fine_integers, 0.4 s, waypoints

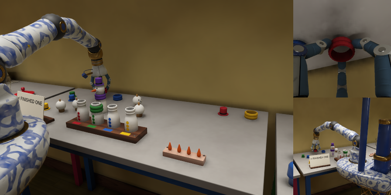R 724 -104 43, 15 -3 -99, 92 38 13, 43, tips 0 -31 146, 25 14 146, -25 14 146. Base. Camera -470 -479 392, 94 10 -31, 9 -99 -4
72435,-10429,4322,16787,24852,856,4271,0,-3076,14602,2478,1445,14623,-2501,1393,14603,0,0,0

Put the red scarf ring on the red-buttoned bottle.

68378,-10733,11842,17061,24781,882,2802,0,-1498,14059,445,309,13672,-480,307,13674,-7,-1,0
